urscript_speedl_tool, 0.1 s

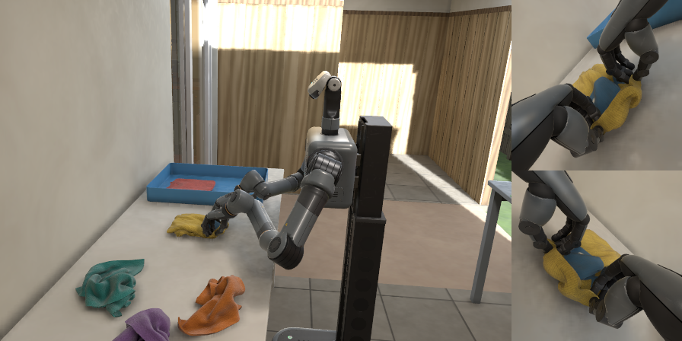R -121 786 1755, -15 99 -2, -98 -15 -14, 2, tips 18 43 118, 25 60 122, 6 63 122, -14 64 121. L -138 787 1636, -12 99 8, 83 14 -54, 2, tips 18 -45 118, 25 -60 122, 6 -65 122, -14 -65 121. Base. Camera 1605, 1 30 95, 100 -3 0

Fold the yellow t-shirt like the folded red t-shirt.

speedl(in_tool([0.000, 0.008, -0.001, 0.00, 0.00, 0.00]), a=5) # right
rq_move(255) # right
set_thumb([0.000, 0.000, 0.000]) # right
set_index([-0.003, -0.013, 0.000]) # right
set_middle([0.000, 0.000, 0.000]) # right
set_ring([0.001, -0.016, 0.000]) # right
speedl(in_tool([-0.001, -0.010, 0.002, 0.00, 0.00, 0.00]), a=5) # left
rq_move(255) # left
set_thumb([0.001, -0.010, 0.006]) # left
set_index([-0.003, 0.013, 0.002]) # left
set_middle([0.000, 0.000, 0.000]) # left
set_ring([0.001, 0.011, 0.000]) # left
set_base([0.000, 0.000, 0.00])
